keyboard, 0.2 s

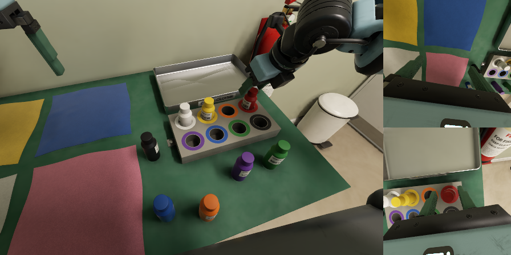R 167 290 368, -17 91 38, 91 0 41, 50. L -303 168 258, 0 100 0, 98 0 21, 110. Base. Head -12 52. Camera 389, 0 79 62, 100 0 0

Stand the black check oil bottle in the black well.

R> a13 r30 s8 k1 z3
